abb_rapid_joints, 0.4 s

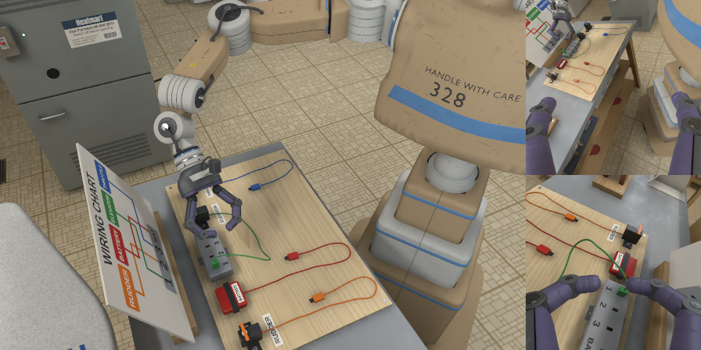R joints 86 63 -99 74 -33 39 129, 518 -345 103, 39 71 -59, 92 -31 24, 25, tips 0 -21 130, 0 20 130. L joints 68 69 -27 138 -64 38 163, 273 168 291, 3 -81 -58, -95 15 -26, 126, tips 0 75 146, 0 -74 147. Torso joints 442. Base. Camera 885 -14 779, -58 -37 -72, -52 86 -2
T_ROB_R: MoveAbsJ [86.2,63.2,-99.5,74.0,-32.7,39.4,129.2], vmax, fine, tool0;
T_ROB_R: g_MoveTo 24.7;
T_ROB_R: Set_thumb [0.0,-20.9,130.4];
T_ROB_R: Set_index [0.0,20.5,130.2];
T_ROB_L: MoveAbsJ [68.3,69.5,-27.0,137.8,-63.9,37.7,163.5], vmax, fine, tool0;
T_ROB_L: g_MoveTo 126.1;
T_ROB_L: Set_thumb [0.0,74.6,146.0];
T_ROB_L: Set_index [0.0,-74.1,146.5];
Set_torso [442.3];
Set_base [0.0,0.0,0.0];

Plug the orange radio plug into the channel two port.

T_ROB_R: MoveAbsJ [99.9,57.5,-106.4,83.2,-43.6,29.0,124.9], vmax, fine, tool0;
T_ROB_R: g_MoveTo 24.6;
T_ROB_R: Set_index [0.0,21.3,130.1];
T_ROB_L: MoveAbsJ [68.8,69.4,-26.9,137.7,-64.1,38.0,163.8], vmax, fine, tool0;
Set_torso [440.2];
Set_base [-0.1,-0.2,0.0];
